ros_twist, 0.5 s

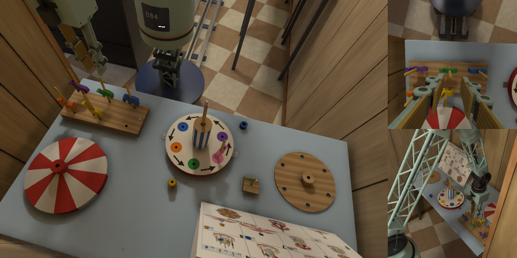R 588 -24 228, 0 3 -100, 10 99 3, 36. Camera 994 367 733, -48 -8 -88, -25 97 5

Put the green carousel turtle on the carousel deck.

twist: {linear: {x: -0.003, y: -0.013, z: -0.035}, angular: {x: 0.00, y: 0.00, z: 0.17}}
gripper: {position: 0.036}
